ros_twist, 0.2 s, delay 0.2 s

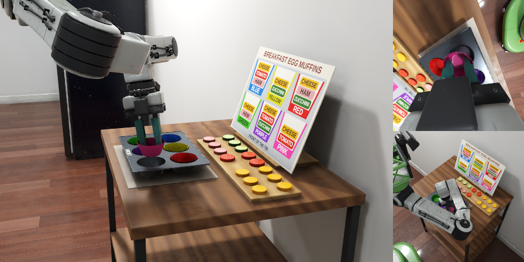R 600 -18 83, 15 -15 -98, -99 6 -16, 29. Base. Camera 699 -1043 442, 1 95 -31, 100 -1 0

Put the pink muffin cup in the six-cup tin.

twist: {linear: {x: -0.001, y: -0.003, z: -0.003}, angular: {x: 0.00, y: 0.00, z: 0.00}}
gripper: {position: 0.032}
cmd_vel: {linear: {x: 0.000, y: 0.000}, angular: {z: 0.00}}
